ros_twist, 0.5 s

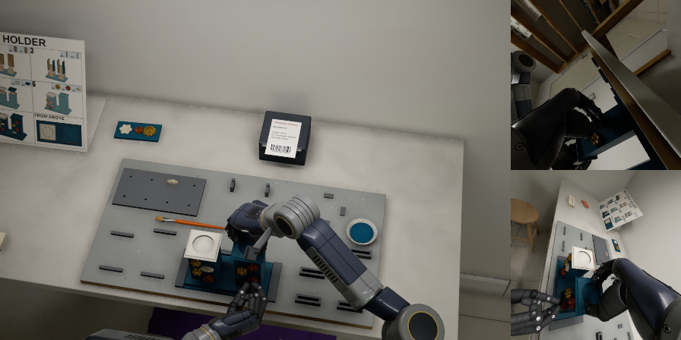R 509 -51 186, 1 0 -100, 50 87 0, 42, tips 15 18 124, 24 75 125, 6 75 125, -10 40 66, -21 39 59. L 454 -62 85, 100 0 0, 0 100 -1, 0, tips 15 -41 125, 24 -53 126, 6 -56 126, -10 -40 66, -22 -39 60. Base. Camera -311 -239 1621, 57 12 -81, 18 -98 -2

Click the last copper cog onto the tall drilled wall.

right_twist: {linear: {x: -0.001, y: 0.000, z: 0.000}, angular: {x: 0.00, y: 0.00, z: 0.00}}
right_gripper: {position: 0.046}
right_thumb: {thumb_x: 0.000, thumb_y: 0.000, thumb_z: 0.000}
right_index: {index_x: 0.000, index_y: 0.000, index_z: 0.000}
right_middle: {middle_x: 0.000, middle_y: 0.000, middle_z: 0.000}
right_ring: {ring_x: 0.000, ring_y: 0.000, ring_z: 0.000}
right_little: {little_x: 0.000, little_y: 0.000, little_z: 0.000}
left_twist: {linear: {x: 0.018, y: -0.006, z: 0.000}, angular: {x: 0.00, y: 0.00, z: 0.00}}
left_gripper: {position: 0.000}
left_thumb: {thumb_x: 0.003, thumb_y: -0.028, thumb_z: -0.011}
left_index: {index_x: -0.004, index_y: 0.015, index_z: -0.006}
left_middle: {middle_x: -0.002, middle_y: 0.017, middle_z: -0.007}
left_ring: {ring_x: 0.000, ring_y: 0.000, ring_z: -0.006}
left_little: {little_x: 0.002, little_y: -0.001, little_z: -0.005}
cmd_vel: {linear: {x: -0.001, y: 0.000}, angular: {z: 0.000}}
